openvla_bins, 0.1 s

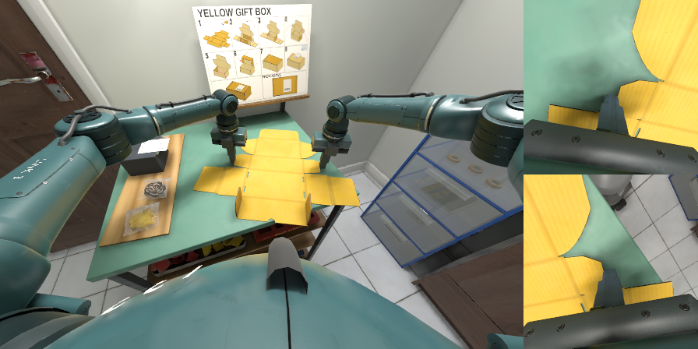R 219 -36 627, 0 68 73, 99 8 -8, 0. L -109 -62 652, -1 68 73, 99 9 -6, 0. Base. Head 6 47. Camera 1217, 0 -68 -73

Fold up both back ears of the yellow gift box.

126 125 125 128 128 128 0 130 125 125 128 128 128 0 128 128 128 128 128
